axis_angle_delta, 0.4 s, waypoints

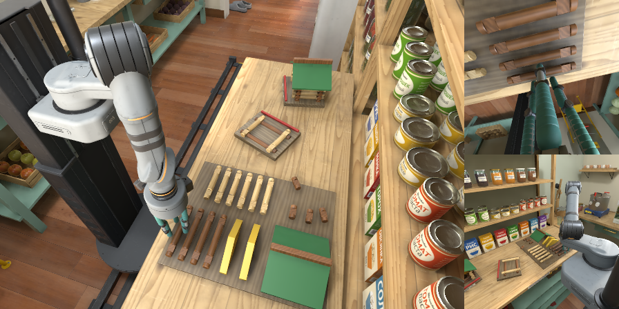R 395 -181 35, 0 0 -100, 51 -86 0, 38. Base. Camera 668 -496 814, -20 61 -76, 95 30 -1

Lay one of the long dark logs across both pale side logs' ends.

position: 0.0 0.0 -0.8; rotation: -0.90 -0.42 0.09 0.3; gripper: 3.8
base: 0.0 0.0 0.0
